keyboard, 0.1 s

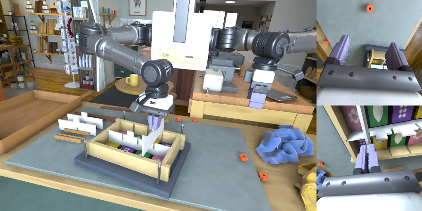R 5 294 535, 0 100 0, -93 0 37, 4. L 328 203 568, 0 100 0, -38 0 -93, 77. Base. Camera 454, 2 39 92, 100 -6 0

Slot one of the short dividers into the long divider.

R> d1 f1 w1 x4
